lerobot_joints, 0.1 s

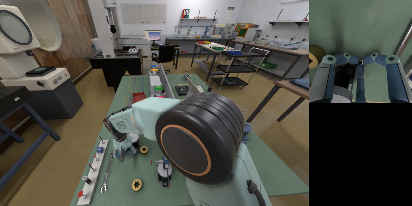R joints -44 26 96 -10 51 -22, 357 355 -1, 0 0 -100, 31 95 0, 11, tips 0 -13 132, 12 7 132, -12 7 132. Torso joints 158. Base. Camera 68 207 571, 79 -3 -62, -3 -100 0
{"j1.pos": -43.9, "j2.pos": 25.9, "j3.pos": 95.6, "j4.pos": -10.1, "j5.pos": 50.9, "j6.pos": -22.2, "grip.pos": 8, "thumb_x.pos": 0.0, "thumb_y.pos": -13.3, "thumb_z.pos": 132.4, "index_x.pos": 12.3, "index_y.pos": 7.2, "index_z.pos": 132.3, "middle_x.pos": -11.6, "middle_y.pos": 7.0, "middle_z.pos": 132.4, "t1.pos": 157.8, "forward.pos": 0.0, "left.pos": 0.0, "turn_left.pos": 0.0}

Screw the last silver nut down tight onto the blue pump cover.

{"j1.pos": -43.9, "j2.pos": 26.0, "j3.pos": 95.6, "j4.pos": -10.1, "j5.pos": 50.9, "j6.pos": -22.2, "grip.pos": 4, "thumb_x.pos": 0.0, "thumb_y.pos": -11.0, "thumb_z.pos": 132.0, "index_x.pos": 9.4, "index_y.pos": 5.8, "index_z.pos": 132.3, "middle_x.pos": -8.6, "middle_y.pos": 5.5, "middle_z.pos": 132.3, "t1.pos": 157.8, "forward.pos": 0.0, "left.pos": -0.2, "turn_left.pos": 0.0}
